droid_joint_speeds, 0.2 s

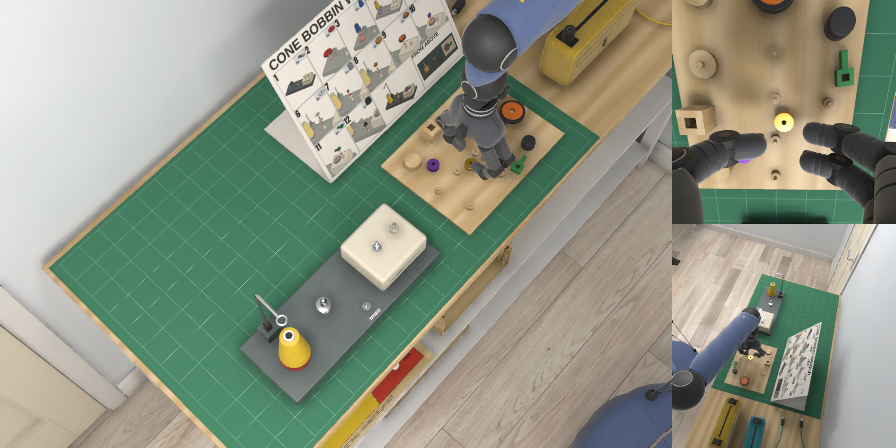R joints 104 53 -116 114 -73 1 -2, 681 -340 904, 0 0 -100, -88 48 0, 32, tips 0 -28 159, 15 27 160, -15 26 160. Torso joints 716. Base. Camera 603 506 2366, 18 -39 -90, -95 -30 -6

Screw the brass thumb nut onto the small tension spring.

[-0.09, 0.02, 0.00, -0.03, 0.07, -0.07, 0.36, 0.79, 0.000, 0.000, 0.000, 0.000, 0.000, 0.000, 0.000, 0.000, 0.000, 0.004, 0.000, 0.000, 0.00]
